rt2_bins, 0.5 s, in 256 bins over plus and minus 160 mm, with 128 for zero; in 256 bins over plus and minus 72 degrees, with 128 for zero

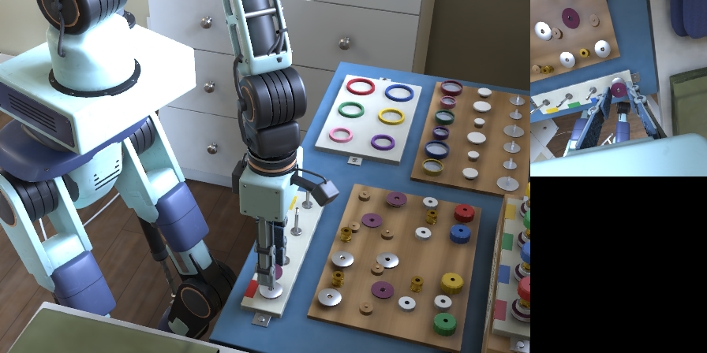R 450 -62 75, 0 0 -100, 36 -93 0, 33. Base. Camera 949 -699 873, -49 61 -62, 78 63 0

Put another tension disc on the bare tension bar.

0 128 128 105 128 128 128 217 128 128 128
